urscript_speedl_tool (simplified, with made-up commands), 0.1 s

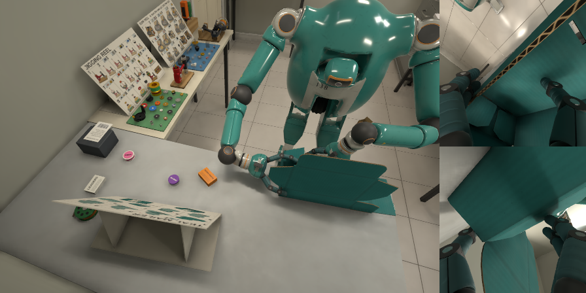R 222 711 446, 94 14 -32, 34 -53 77, 108, tips 0 -64 145, 12 61 146, -12 60 147. L 364 768 510, -30 95 7, 42 20 -89, 103, tips 0 57 146, 12 -63 147, -12 -64 146. Base. Camera 1580, -3 77 64, 100 4 0

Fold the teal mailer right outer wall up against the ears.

right: speedl(in_tool([0.008, 0.002, 0.009, 0.33, 0.56, -0.18]), a=5)
right: rq_move(71)
right: set_thumb([0.000, 0.013, 0.010])
right: set_index([0.000, 0.000, 0.000])
right: set_middle([0.000, 0.000, 0.000])
left: speedl(in_tool([-0.006, 0.000, 0.001, 0.00, 0.00, 0.00]), a=5)
left: rq_move(47)
left: set_thumb([0.000, 0.018, -0.001])
left: set_index([0.000, 0.000, 0.000])
left: set_middle([0.000, 0.000, 0.000])
set_base([0.000, 0.000, 0.00])
